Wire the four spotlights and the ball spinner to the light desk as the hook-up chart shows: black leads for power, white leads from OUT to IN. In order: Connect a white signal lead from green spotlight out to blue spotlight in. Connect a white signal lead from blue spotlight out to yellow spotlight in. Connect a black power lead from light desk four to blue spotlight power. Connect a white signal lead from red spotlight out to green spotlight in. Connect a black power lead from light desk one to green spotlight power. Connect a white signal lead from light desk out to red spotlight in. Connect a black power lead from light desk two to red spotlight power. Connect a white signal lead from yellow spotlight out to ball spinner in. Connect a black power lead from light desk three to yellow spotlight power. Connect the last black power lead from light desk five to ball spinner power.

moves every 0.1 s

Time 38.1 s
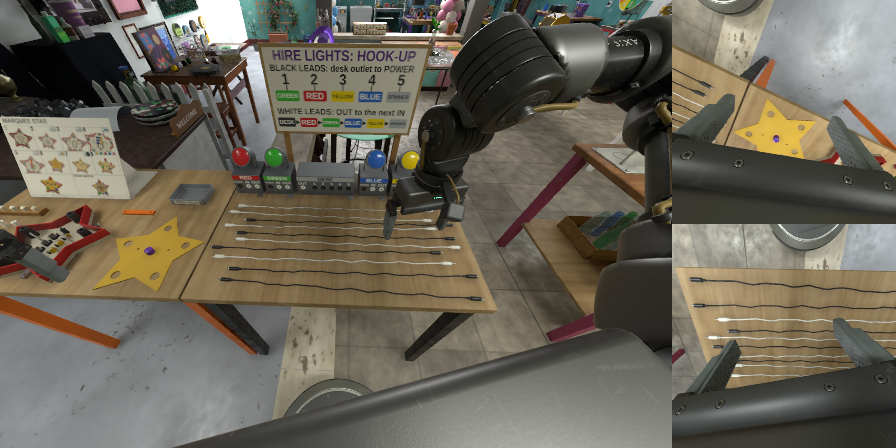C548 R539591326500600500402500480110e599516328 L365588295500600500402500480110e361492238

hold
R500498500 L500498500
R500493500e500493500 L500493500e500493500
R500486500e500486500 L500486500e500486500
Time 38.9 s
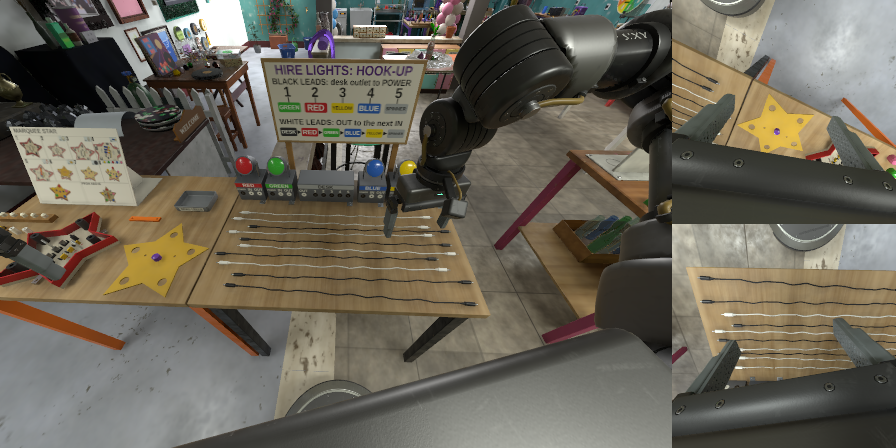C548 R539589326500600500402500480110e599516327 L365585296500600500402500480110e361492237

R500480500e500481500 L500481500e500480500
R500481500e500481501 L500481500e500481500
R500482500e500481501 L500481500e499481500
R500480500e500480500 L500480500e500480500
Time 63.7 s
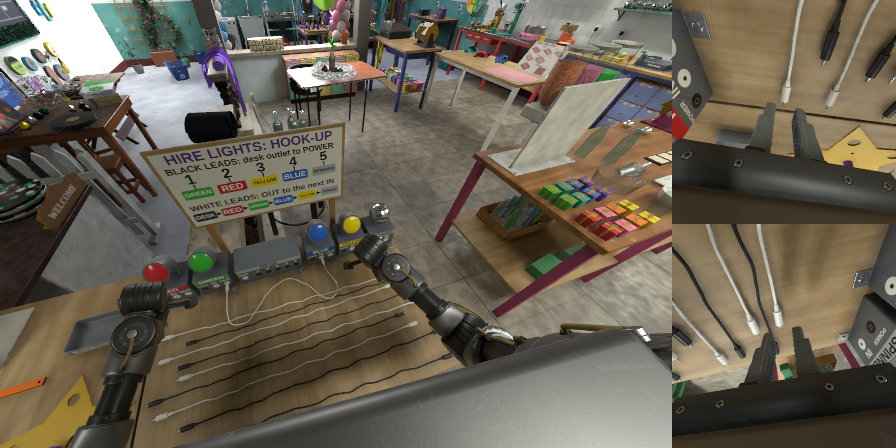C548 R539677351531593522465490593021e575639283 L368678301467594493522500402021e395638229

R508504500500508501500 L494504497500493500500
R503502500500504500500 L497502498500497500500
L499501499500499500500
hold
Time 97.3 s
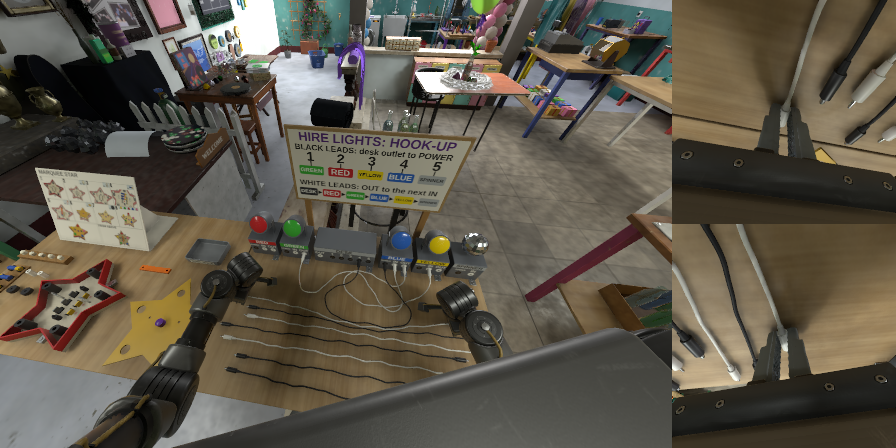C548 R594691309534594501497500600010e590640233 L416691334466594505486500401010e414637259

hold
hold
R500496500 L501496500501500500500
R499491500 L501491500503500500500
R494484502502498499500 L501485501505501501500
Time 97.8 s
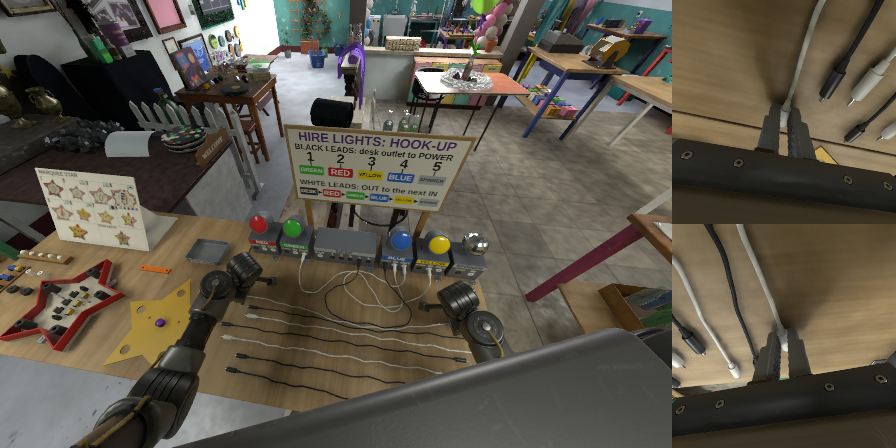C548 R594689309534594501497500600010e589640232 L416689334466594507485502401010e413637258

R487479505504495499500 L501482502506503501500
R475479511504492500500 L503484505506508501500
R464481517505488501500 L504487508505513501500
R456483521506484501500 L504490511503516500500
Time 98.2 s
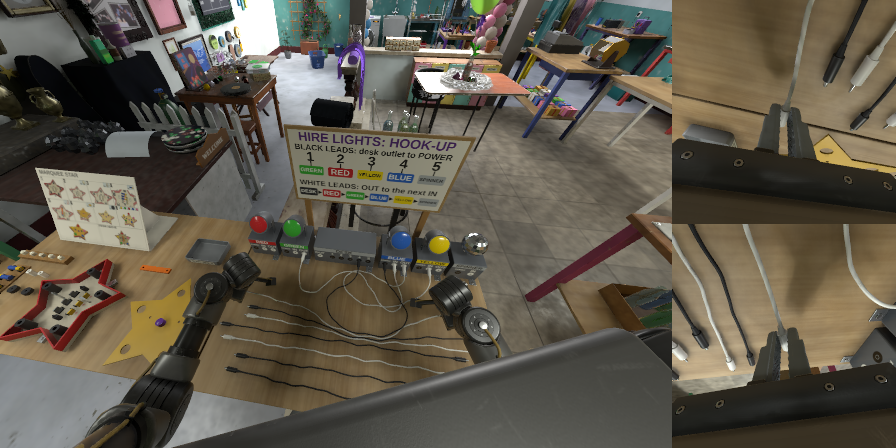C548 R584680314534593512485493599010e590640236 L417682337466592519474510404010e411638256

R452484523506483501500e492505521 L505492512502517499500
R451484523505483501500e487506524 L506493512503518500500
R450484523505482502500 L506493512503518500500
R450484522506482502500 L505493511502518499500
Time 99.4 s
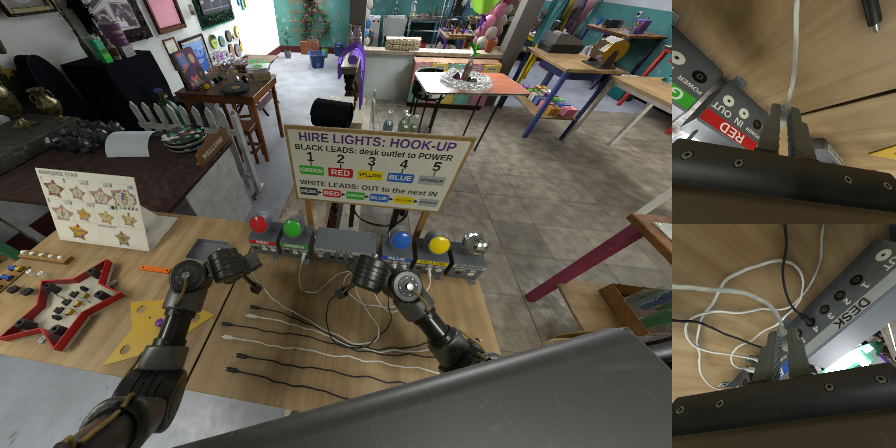C548 R518665341504589546424473559010e569643271 L425672351495589546413519454010e408635260

R445500514500486503500 L506493510502518500500
R444500514500485503500 L507493510502518500500
R444500514500485502500 L506492510503518500500e488490512
R445500514501486502500 L507493510502518499500
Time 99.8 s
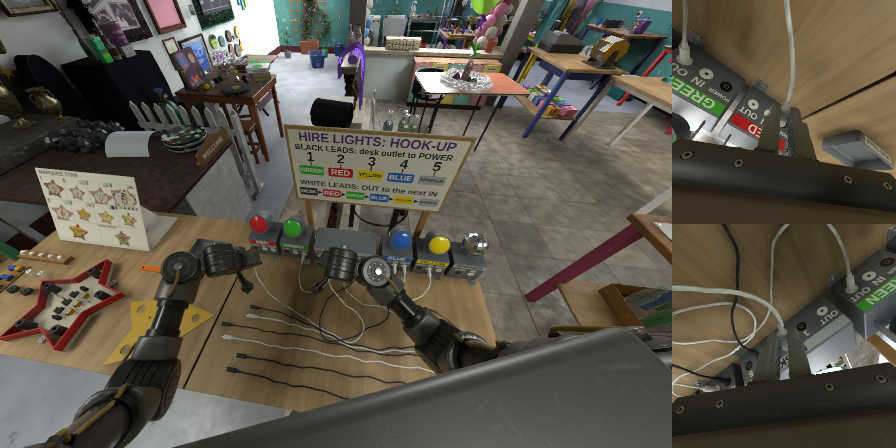C548 R494665348492588546414470542010e557640282 L428669355507587549404520479010e404632264

R445500514501486503500 L506492510502518499500
R446500514500486503500 L506493510502518500500
R447501513500486503500e472481527 L507494509502517500500
R452505513500488502500 L508500509500515499500
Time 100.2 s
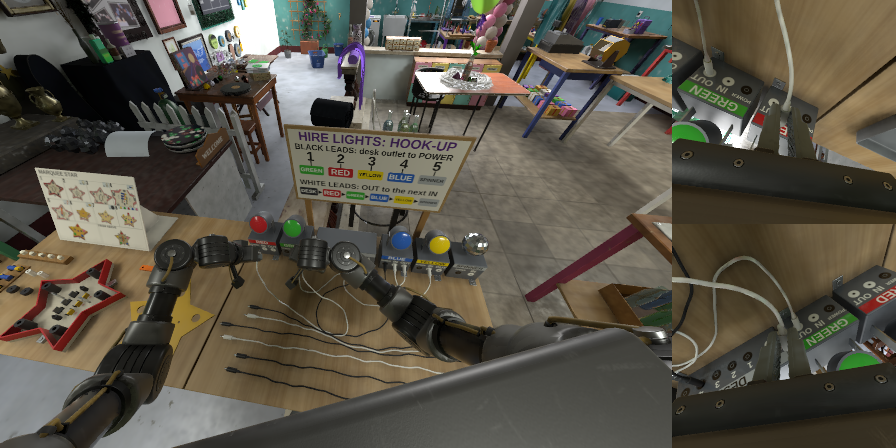C548 R470665354480587544408467523010e545634294 L431666360521585548402520506010e401628270

R461512513499490501500 L507509509497512499500
R474522512498493501500 L507520510493507499500
R486530512497497500500 L508528510491503499500
R495532512497499499500 L507529510491501499500
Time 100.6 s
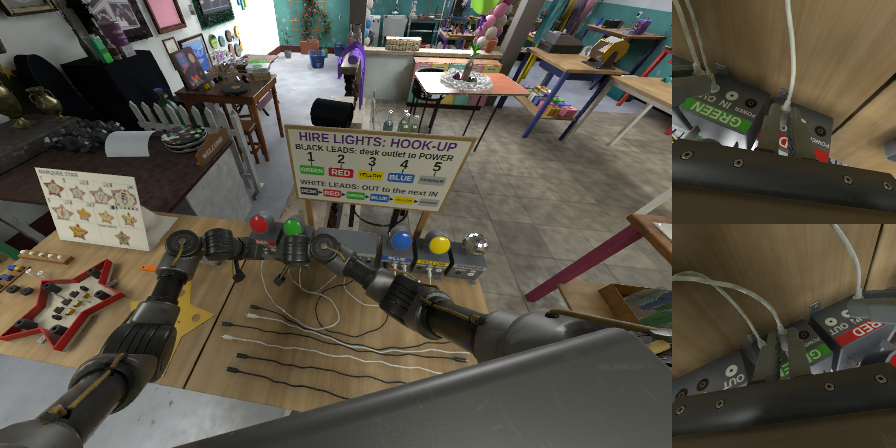C548 R458674359475589539406468514010e539626303 L434674364528589537404523516010e403623278

R499527512498500499500 L505525509493500500500
R500518509 L503516507496500501500
R501509505 L502508504
R501503502 L500502502
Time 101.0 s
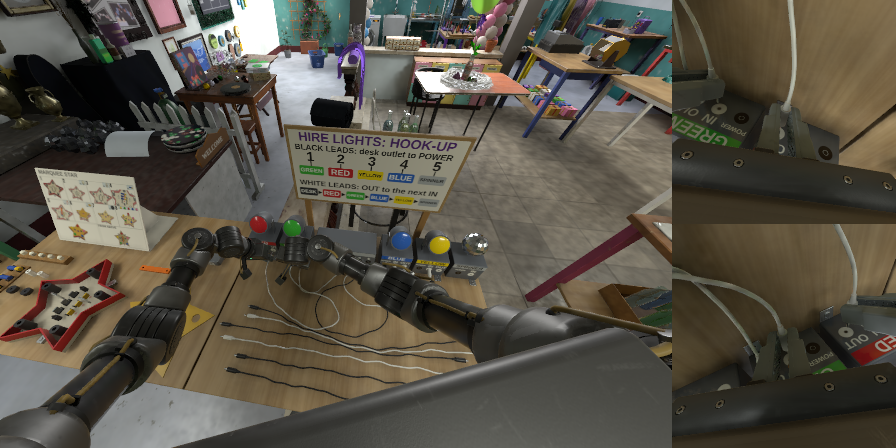C548 R457682363476590537406469514010e536624305 L435682367528591530404524515010e406619284

hold
hold
L500500500
hold
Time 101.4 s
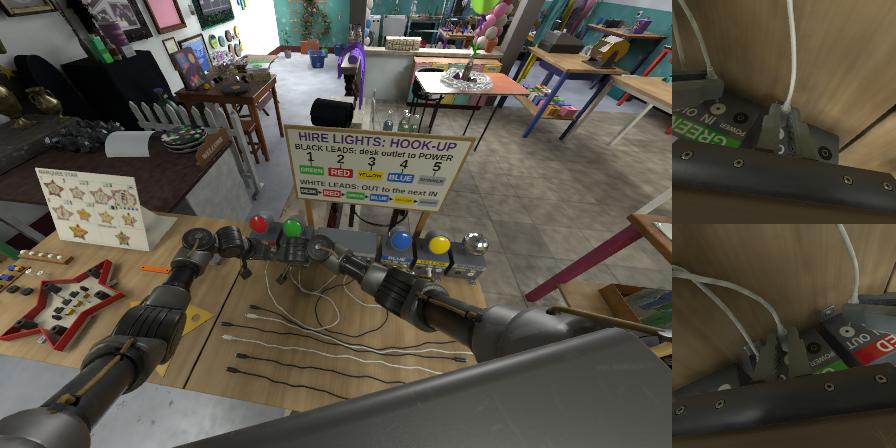C548 R457682364476589538406469514010e536624306 L435682367528591531404524514010e406619284

hold
R500499502 L501499502499500500500
R501499505499500499500 L501499504
R501499507 L501500506
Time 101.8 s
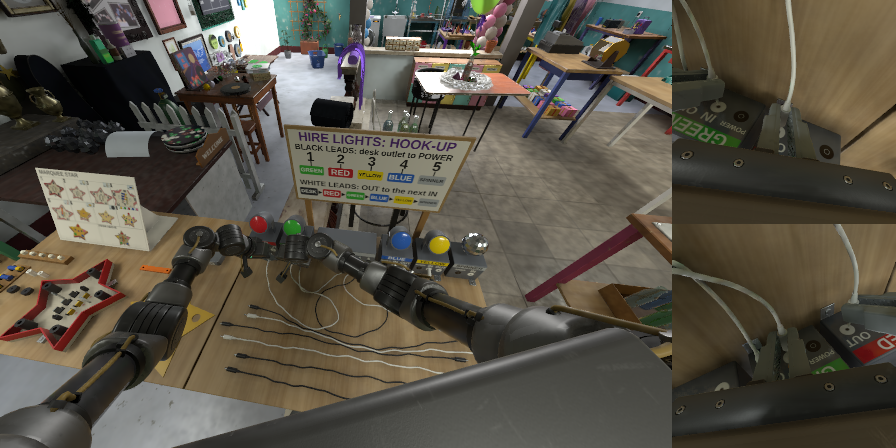C548 R457682365477590537406470514010e535623306 L435682369528591530404524514010e406618285

R501499508 L501500507
R501500507 L501499507
R501500506 L501500506
hold
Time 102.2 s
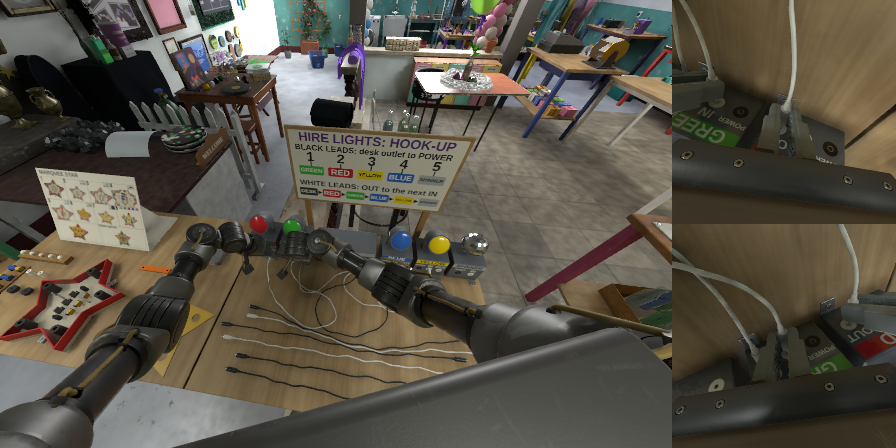C548 R458682368477590536406470514010e534622308 L436682371528591529404524515010e407616288

hold
hold
R501500507 L501500508
R502500512 L502499513
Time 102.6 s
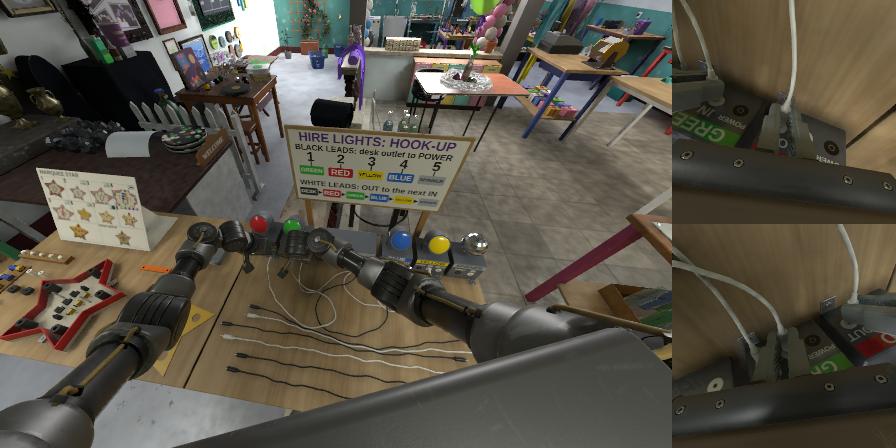C548 R458682369477590536406470514010e534621309 L436682373528592529404524515010e408615290

R502500516 L502499515
R502500516 L502500516
R502500515
R501500510
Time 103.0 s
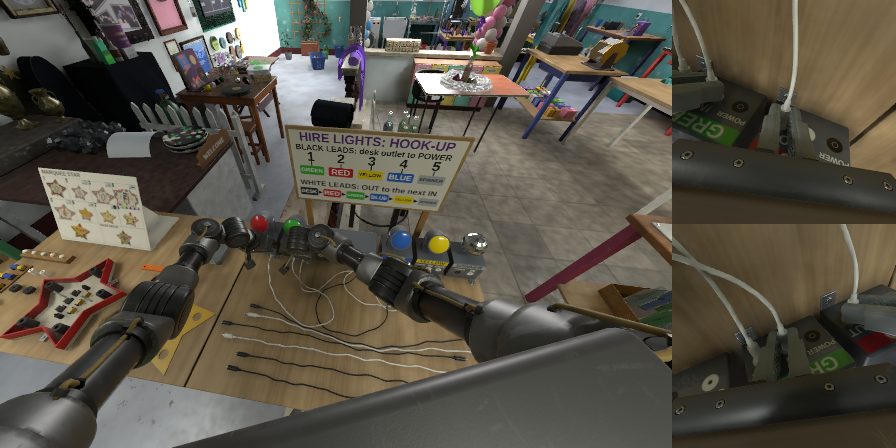C548 R458682372477591535406470514010e533619311 L436682375527592528404524515010e410611295

R500500507e504499503 L500499507
R500500503e505501501 L500499503
R500500500e504502499 L500500500
R500500499 L500500498
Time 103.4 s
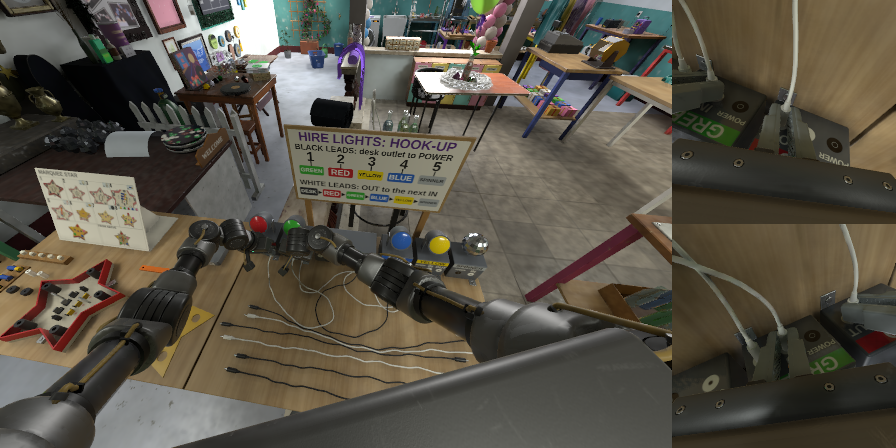C548 R458682370477590536406470514010e534620309 L436682373527592529404524514010e409614290

R500500499 L500500498
R500500499 L499499498
hold
R499500498
R499500499500500500511 L499499498500500500511
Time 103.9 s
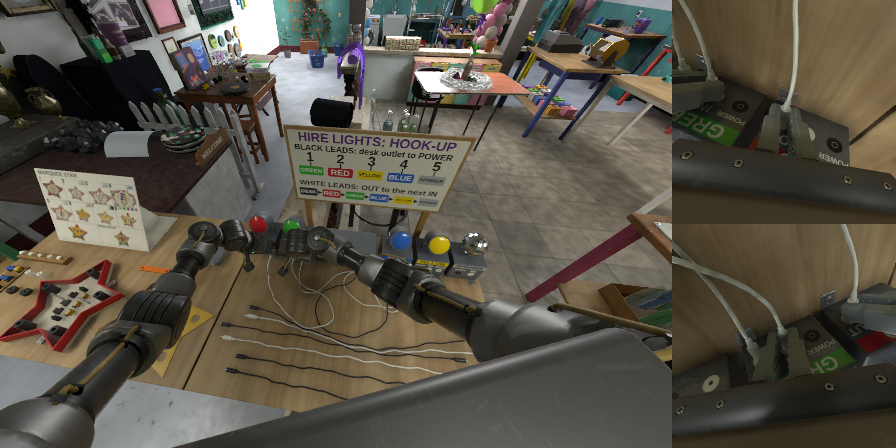C548 R458682369477590537406470515010e534620309 L436682373528591530404524514010e408614289

hold
R499500500 L499500499
R500500500
R501499500 L500499500
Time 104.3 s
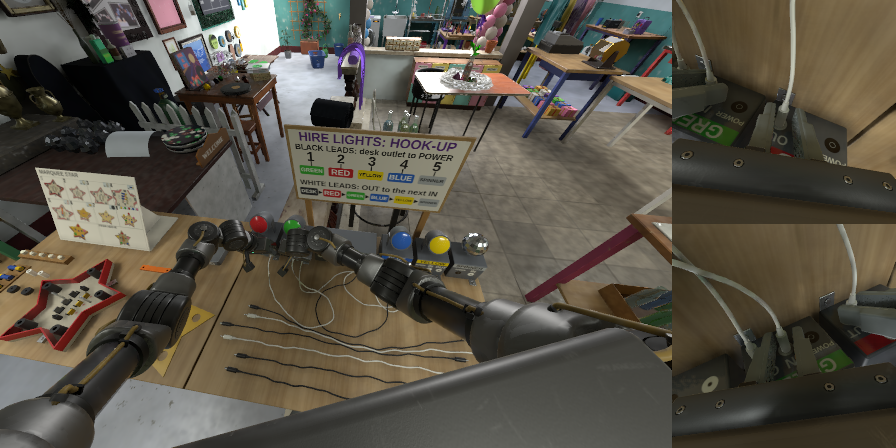C548 R458682370477590537406470514021e534620310 L436682373528591530404524514021e409614290

R502497499 L501497499
R503494496 L500495497
R503488491 L497490494
R504482486 L494485490
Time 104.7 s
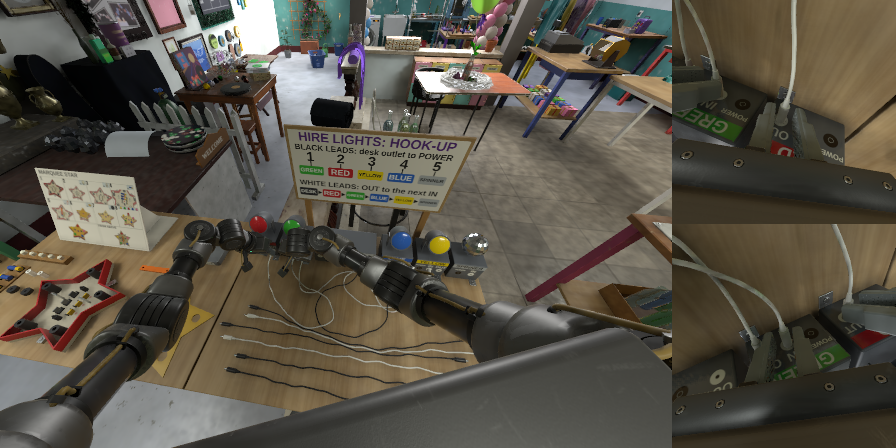C548 R459678367477590537406470514021e535621308 L435679371527591530404524514021e407615288

R509479481501502500500 L493482486500499500500
R517481477501505500500 L493481484501497500500
R529486476502509500500 L494484482501494501500
R540491476503512500500 L496488482502491502500
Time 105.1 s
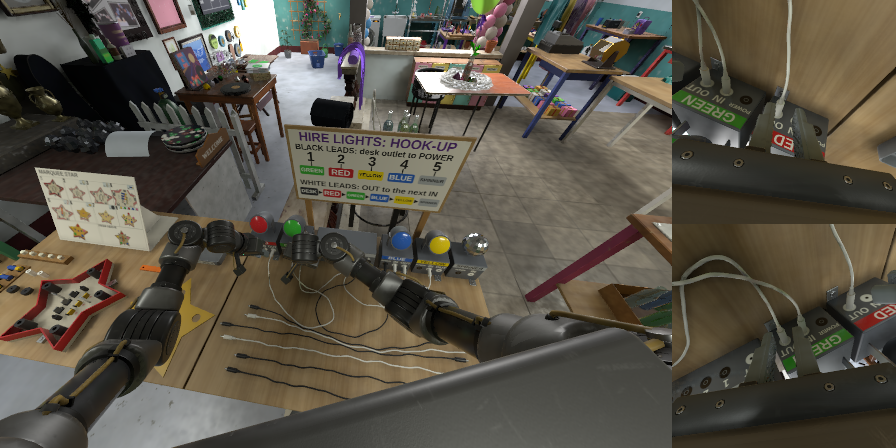C548 R468671358480589541408469522021e543629300 L432672364524591533403523508021e404619283

R546494475503514500500 L498492482503487503500
R549495475503516499500 L498494482504485503500
R550496475503516499500 L498495482504484503500
R551497474504516499500 L497496482504484503500
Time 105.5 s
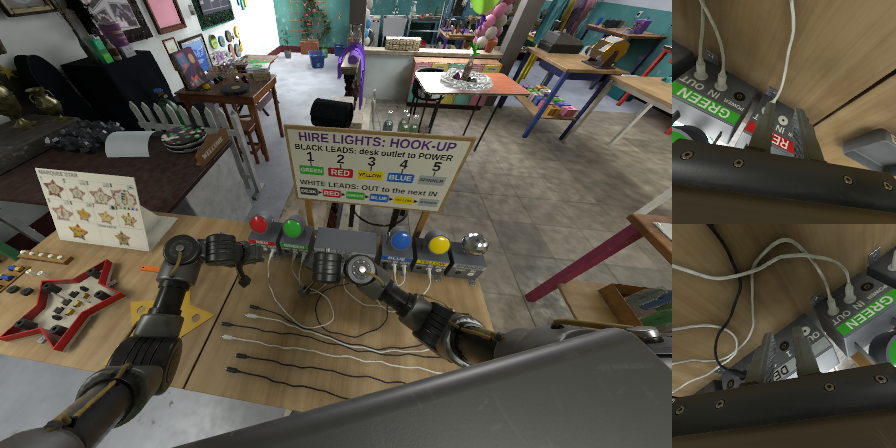C548 R489669347491587549415468541021e559637289 L431669357512590543403519487021e405628272

R550497474504516499500e542505486 L498496483504484503500
R551496475503517500500 L498496483504484503500
R551496475503517500500 L498495482504484503500
R551496474504516499500 L498495482504484504500
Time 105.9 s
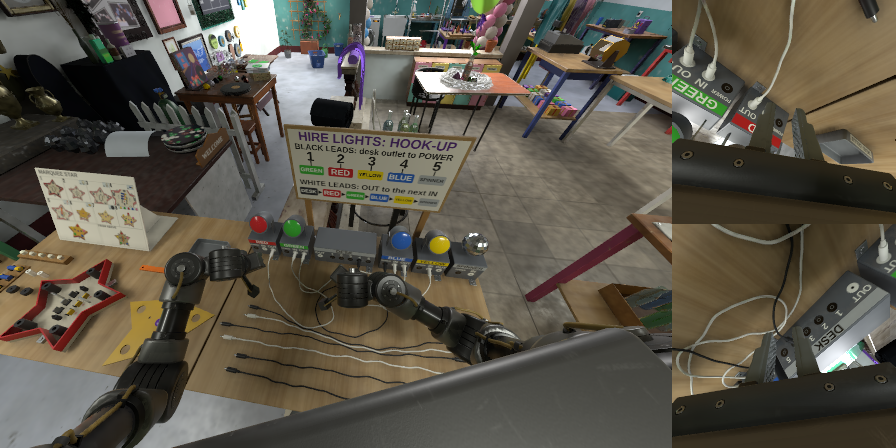C548 R511667336503584554427465558021e577638283 L430667349496587549408516465021e408634263

R550496474504516499500 L498495482504484504500e504511475
R551497474503516499500 L498496482504484503500e496508477
R551500475501516499500 L498497481503484502500e492505484
R551502476499516500500 L497499483502484502500e493502490
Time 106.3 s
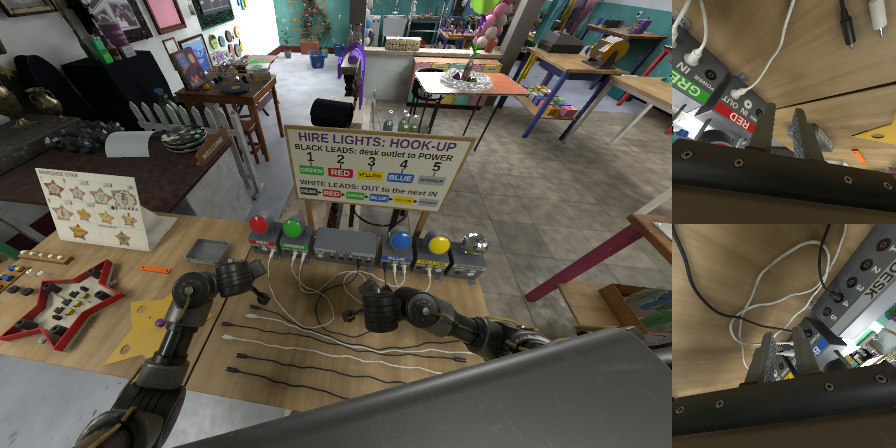C548 R532666325516582555442463572021e594635278 L429665341481584551418514445021e408638254

R552505478496517500500 L498503485500484500500e500503493
R553509480493517500500 L499507487499484499500e507504495
R553511481492516501500 L500509488498484498500
R553511481491515501500 L499510488497484497500
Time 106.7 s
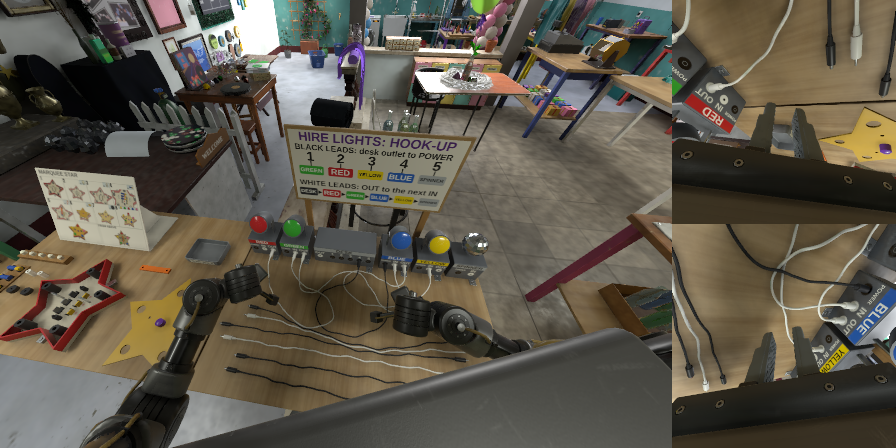C548 R555669316527587541462470588021e609632264 L428668335471585543434515426021e410639251

R553510481491515500500 L499510488497484496500
R552510481492516500500 L499511488497484496500
R551510481492516500500e513491458 L499511488497484497500
R552510481492516501500e505494457 L500511488497483497500
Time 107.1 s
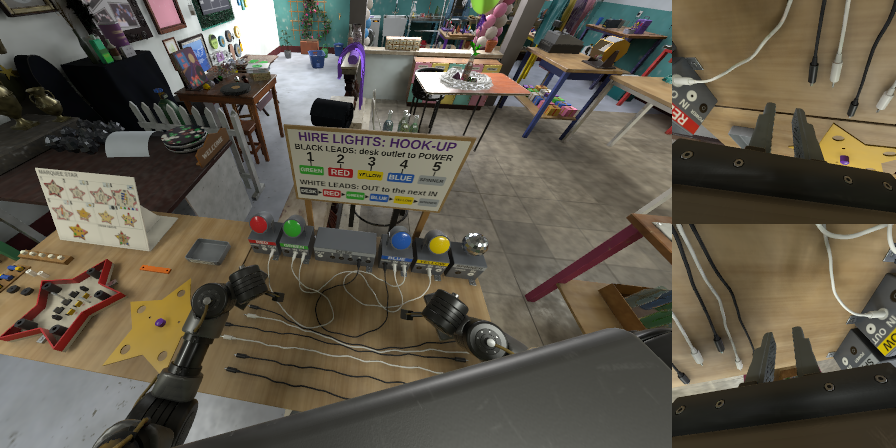C548 R577674307533592522484483597021e617627246 L428673330466589531455514412021e415641249

R551510481492516501500 L501510488497484497500
R551510481491515500500 L500510489496484497500
R549510482491515500500 L500510489497485497500
R544510483492514500500 L500509490497486497500
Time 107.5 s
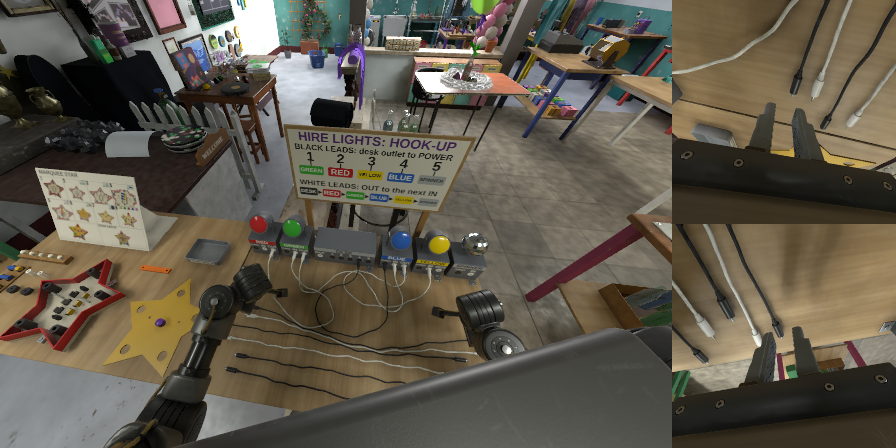C548 R599678299533594502507495600021e613627230 L428677325465592519477511403021e419642248

R533507487495510500500 L500507493498490498500
R521504492497507499500 L500504496499494499500
R510502496498503499500 L500502498500497499500
hold
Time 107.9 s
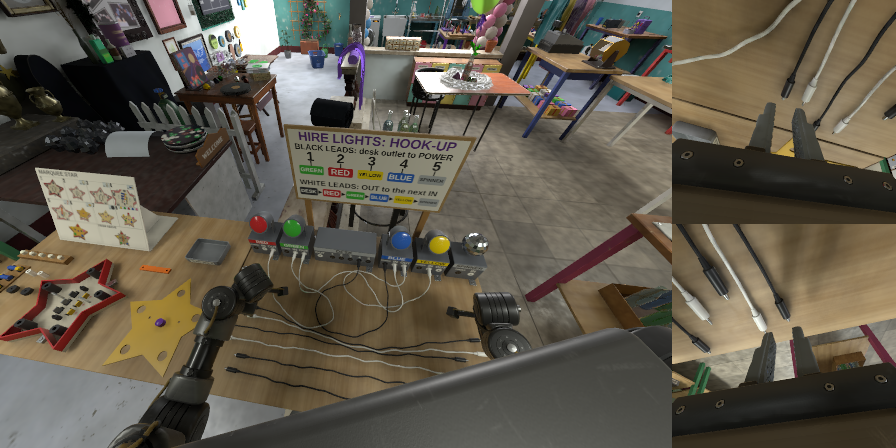C548 R607679296533594495515500599021e610629226 L428679324465593515486510402021e421642248

L500500500500500500500
hold
hold
hold
R498504501500498500500 L500504500498502500500
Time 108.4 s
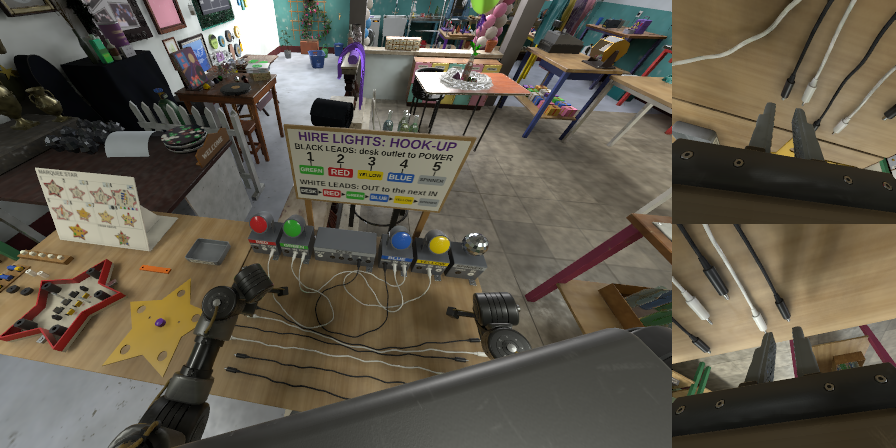C548 R607679296534594495515500599021e611628226 L428679324465593515485510402021e421642248

R497508502500494500500 L501509501496504500500
R495513502500491500500 L502515501494505500500
R494516503500489500500 L502518501493506499500
R495515502500491500500 L502516501495505499500
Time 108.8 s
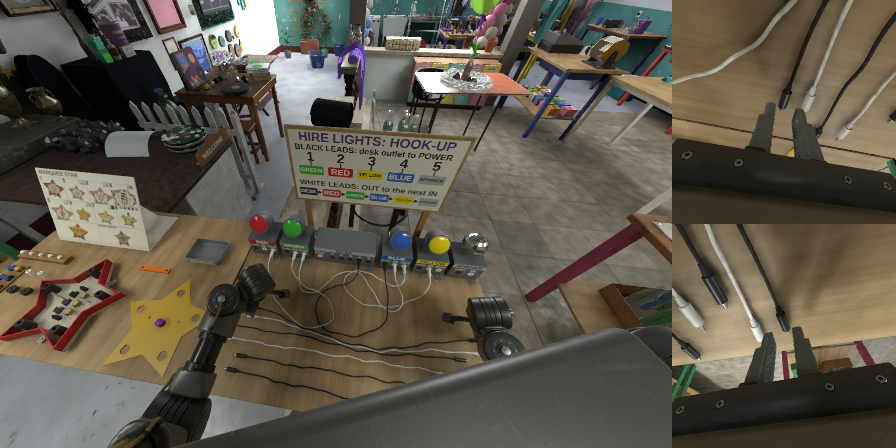C548 R605684297534594499503500600021e609629225 L429685324466594509478502402021e421642250

R497514501 L501513500497502500500
R499511500500499500500 L499510500
R500509500 L500508500
R500506500 L500506500
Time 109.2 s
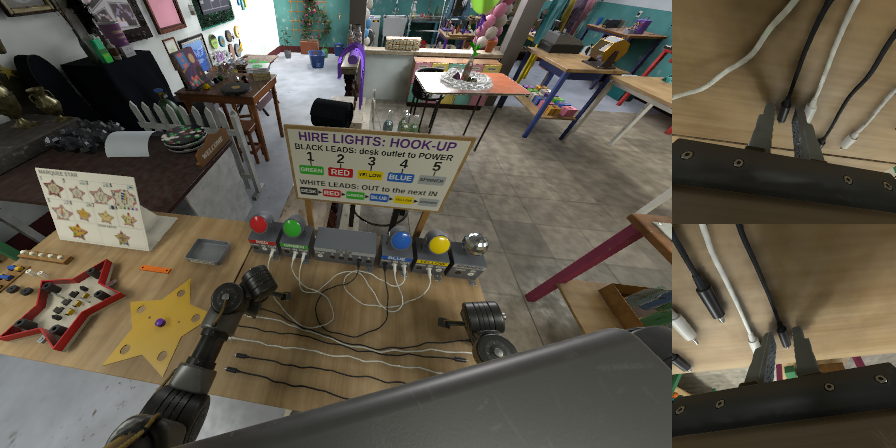C548 R604690297534594500499500600021e606631224 L429689324466594507477499403021e420641251

R500503500
R500501500 L500501500
hold
R500500500500500500479 L500501500500500500479
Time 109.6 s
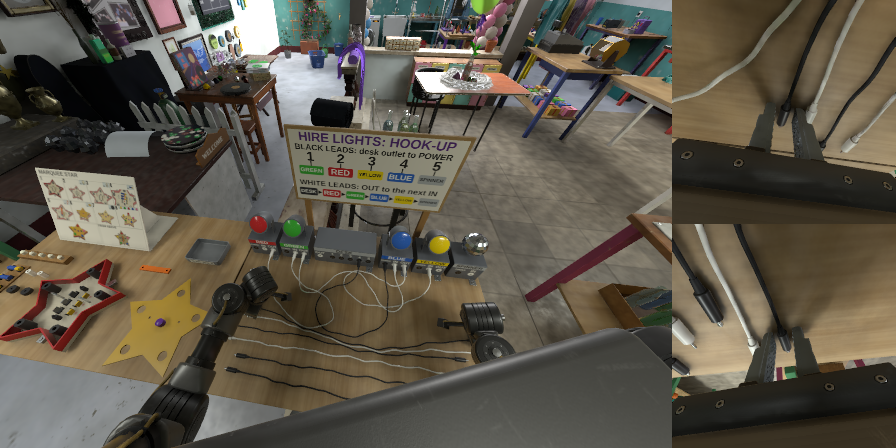C548 R604691297534594500499500600021e605631224 L429690324466594508477500403021e419641251

hold
hold
hold
hold
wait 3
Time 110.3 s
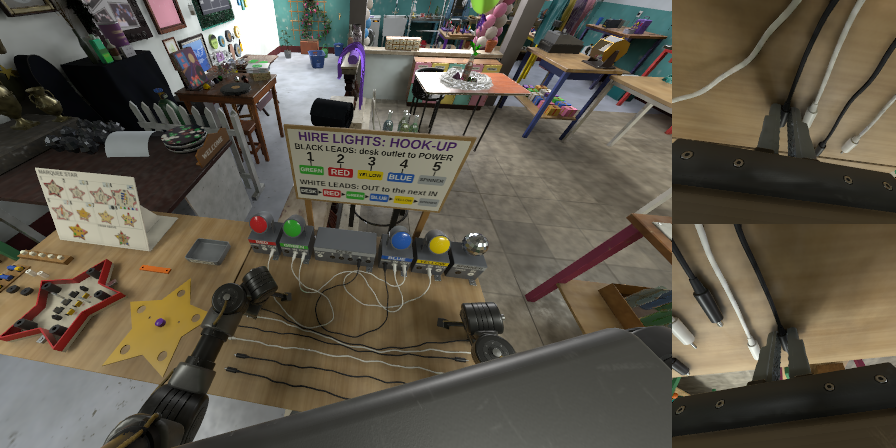C548 R604691297534594500499500600010e605631224 L429690324466594508477499403010e419641251

R500496500501500499500 L500495499
R499491500502499499500 L501490500500501500500
R495485503503498498500 L504485501500502500500
R490480507504496498500 L507480504500504500500e516500503
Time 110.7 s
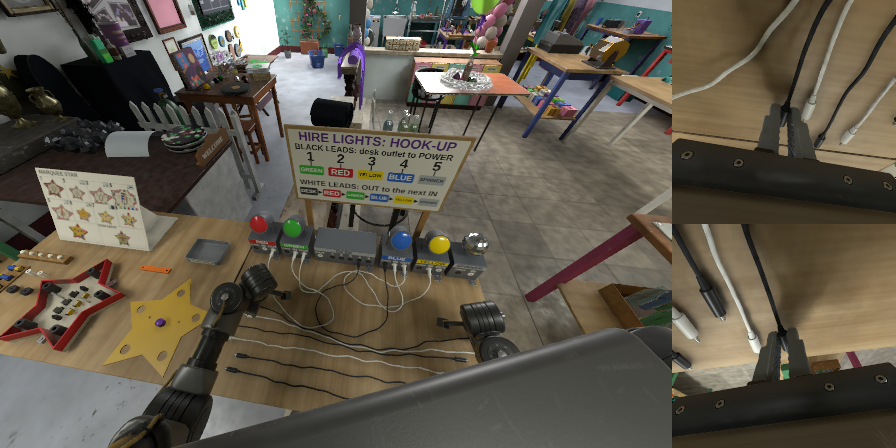C548 R603686298537593505497496600010e611628225 L430686325467594508475500403010e421641251

R481479515504491498500 L514479509500508500500
R471480522504487498500 L521480515500513500500
R465482528504485498500 L525482518500516500500
R461483531504483499500 L527484520500517500500
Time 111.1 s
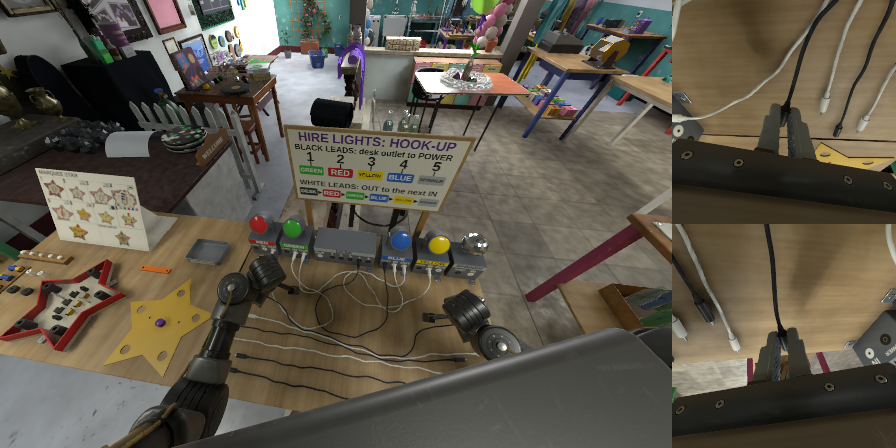C548 R590678308538591518477490597010e621623239 L439677331469594515456500410010e429641255

R459483531505482499500 L528484520500518500500
R459483531505482499500 L528484519500518500500
R458483531504481499500 L529484519501519499500
R458484531504481499500 L528484519500519499500
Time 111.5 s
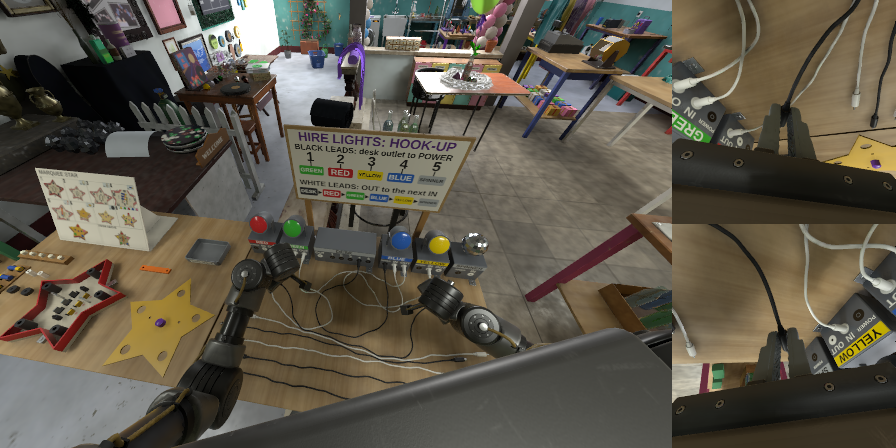C548 R573670322533588534452485586010e618626255 L451671339475594523433500426010e435638262

R458485530504482499500 L527484520500518500500
R457486529503482499500 L525486519500518500500
R454489526502482499500 L516489517501518500500
R451493522500483499500 L506492515501518499500e507494509
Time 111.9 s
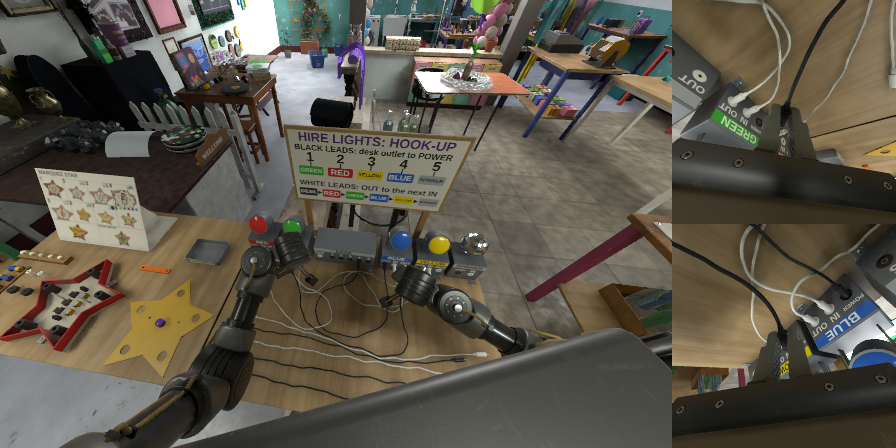C548 R554665333524586545430483570010e608631268 L460665347482594529415500447010e440634269

R448497519499483499500 L495495513500519499500e503496507
R446499517498483499500 L488498512500519500500e497498504
R447500516497484499500 L485500511500518500500
R447500515497484499500 L485500511500518500500
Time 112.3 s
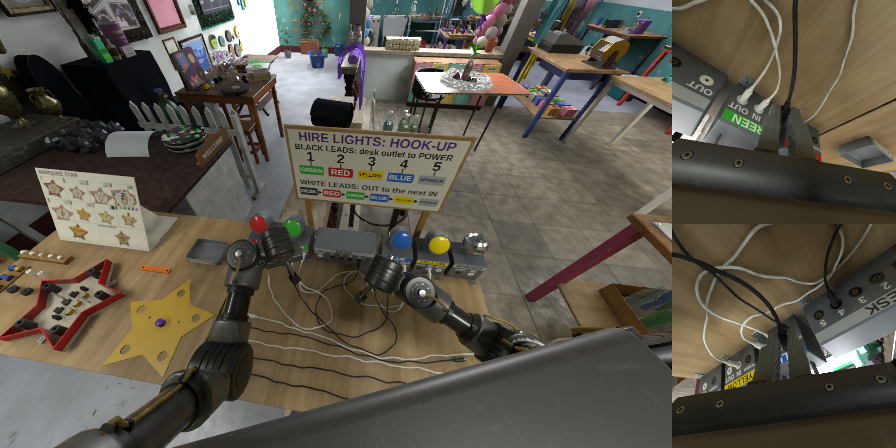C548 R532665341515588546415487551010e591637277 L456664352491594533404501473010e440633271

R447500516498483498500 L486500511500518500500
R446500516498483498500 L485500511501518500500
R446500516497483499500 L485500511500518500500
R448501515497484499500 L485501511500517500500e493497505
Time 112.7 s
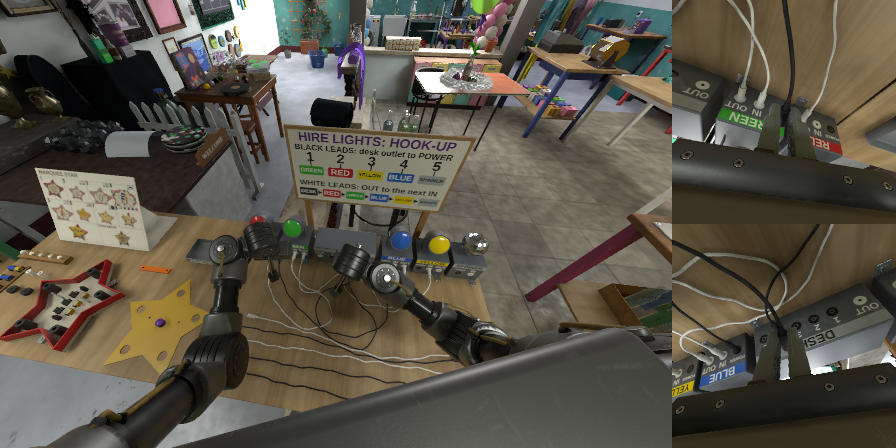C548 R508665348506589545405492529010e571639285 L449664357501594534400501500010e437631274

R454505514497486499500 L489506511500515500500e486498504
R463512513496488498500 L493513510501512501500e477498504
R475523513494493498500 L499522510501508501500e467497504
R487531512493497497500 L503529510
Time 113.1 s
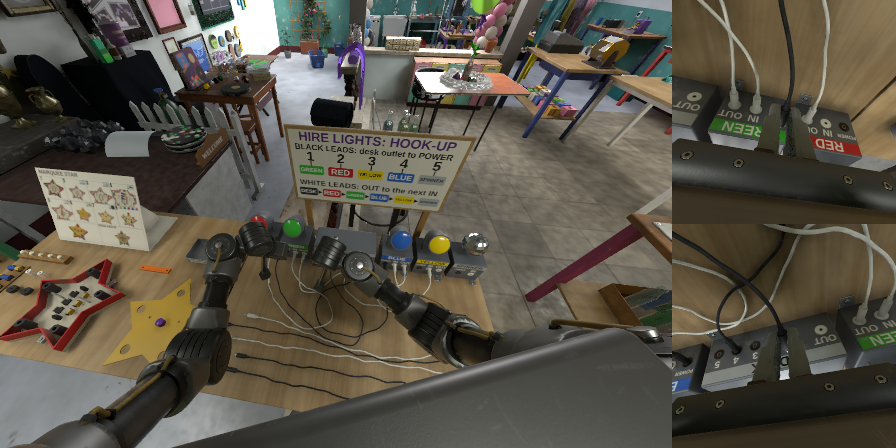C548 R494672354503592539401497515010e556638289 L448672362505594534401500515010e428630276

R495530512494499497500 L505531510500501499500
R499526511496500498500 L505526509
R501517509 L504517507
R502509505499500500500 L502508505
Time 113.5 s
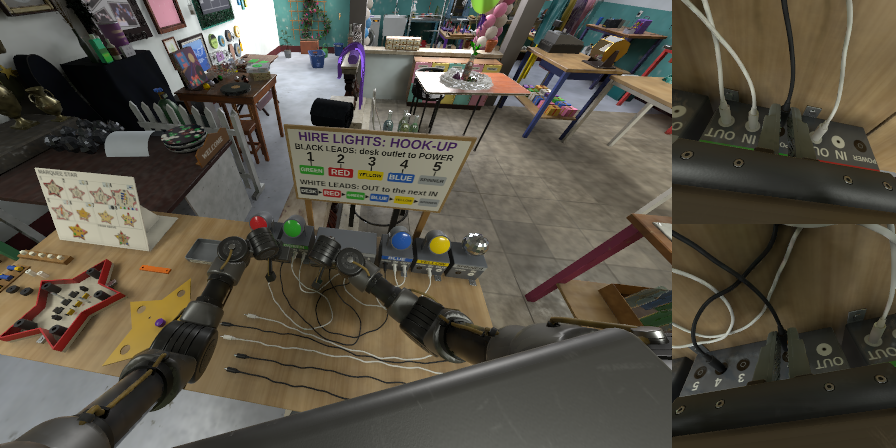C548 R493682359505594534401500515010e551636292 L449681366506594534401500516010e421628278

hold
R500500500
R500500500 L500500500
hold
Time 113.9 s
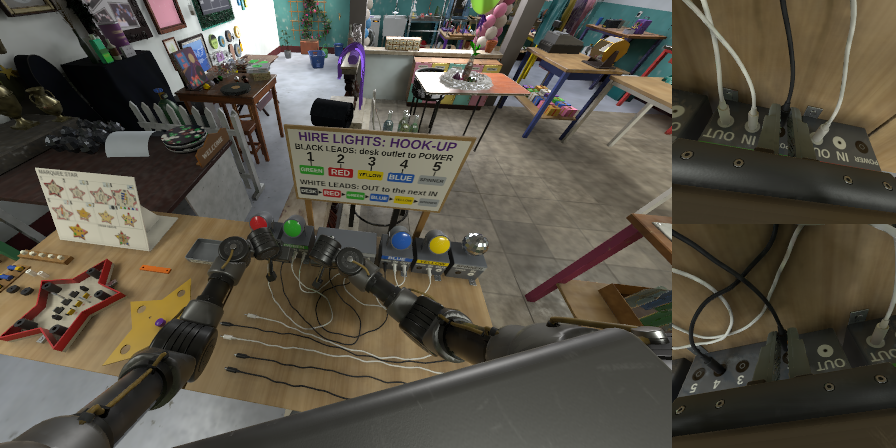C548 R493682359505594533401500515010e551636292 L449682366506594534401501515010e420627279

hold
R501499503 L501500502500500501500
R502499506 L501501505
R502499507500501500500 L501501507
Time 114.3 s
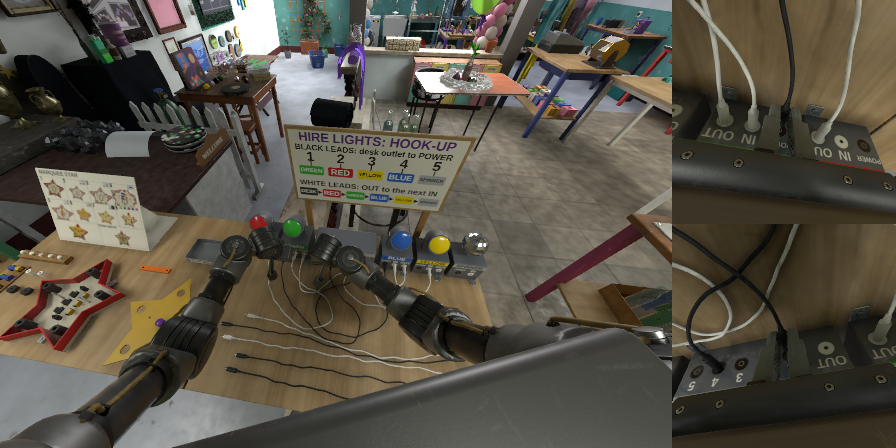C548 R494682361505594533401500515010e551635293 L449682368505594534401500515010e420626280

R502500507 L501500507
R501500507 L501499507
R501500506 L501500506
R501500505501500500500 L501500505
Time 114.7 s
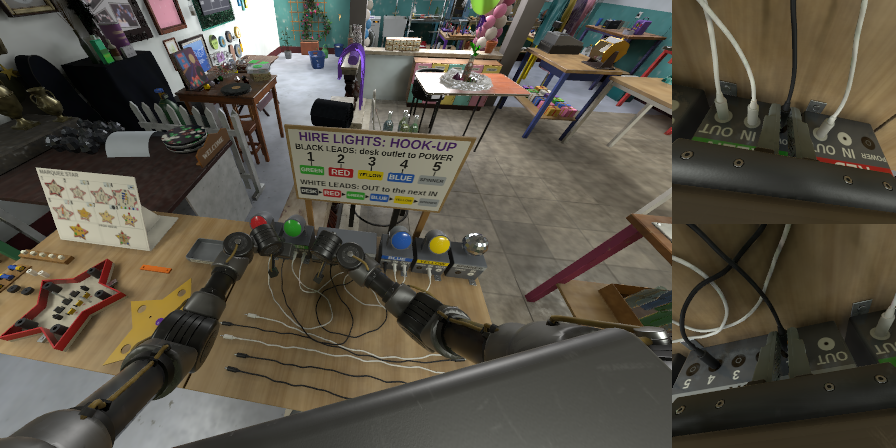C548 R494682363505594533401500515010e550634295 L450682370505594534401500516010e421624283

R501500504
hold
hold
R502500507 L501500506
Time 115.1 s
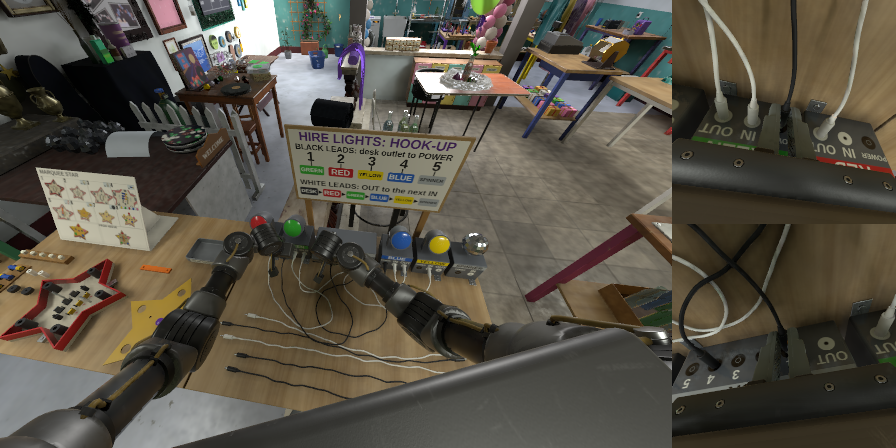C548 R494682363505594533401500515010e550634295 L450682370505594534401500516010e421624283

R502500510 L502500510
R503500514 L502500514
R503500516 L502500516
R503500516 L502500515
